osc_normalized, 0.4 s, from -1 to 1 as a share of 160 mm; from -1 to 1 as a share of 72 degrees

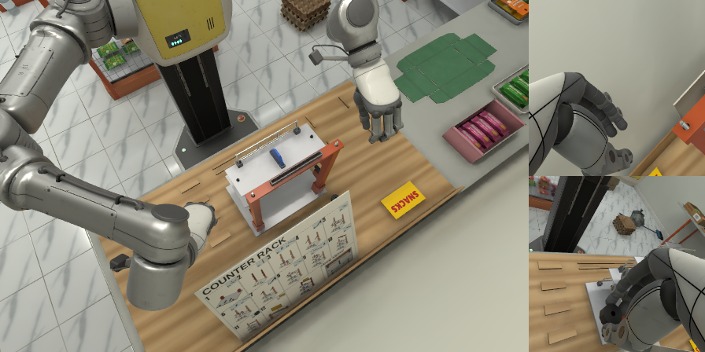R 636 -254 1064, 1 -1 -100, -72 70 -1, 19, tips 16 32 133, 26 69 135, 6 66 135, -11 47 60. L 673 181 1152, 30 9 -95, -94 23 -27, 24, tips 15 -30 134, 25 -70 135, 7 -70 136, -12 -71 132. Base. Camera 832 -191 1701, -33 19 -92, 54 84 -2

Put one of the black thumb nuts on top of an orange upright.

[0.024, 0.377, 0.345, 0.004, 0.001, 0.220, 0.92, 0.000, 0.000, 0.000, 0.000, 0.000, 0.000, 0.000, 0.000, 0.000, 0.000, 0.000, 0.000, 0.000, 0.002, 0.000, 0.000, 0.000, 0.000, 0.54, 0.000, 0.000, 0.000, 0.000, 0.000, 0.000, 0.000, 0.000, 0.000, 0.000, 0.000, 0.000, 0.000, 0.000, 0.000]
